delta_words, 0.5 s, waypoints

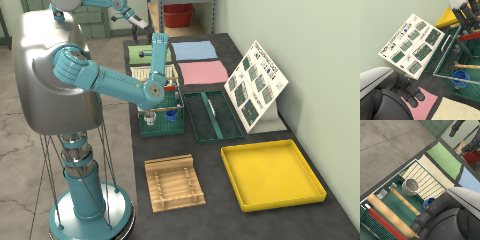R -113 861 1466, 2 98 -21, -16 21 97, 7, tips 15 35 124, 21 56 125, 4 56 125. L -199 812 1764, 8 100 -2, -94 8 32, 56, tips 15 -12 125, 21 -82 126, 4 -82 126. Base. Camera 1855, 0 60 80, 100 1 0

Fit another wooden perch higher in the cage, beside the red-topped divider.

R left 8 down 23 away 45 tipnear 1 tipright 1 close 7t502518494i499489496m500493497 L right 0 ccw 1 tipright 1 close 1t500500500i500500500m500500500 B500500500
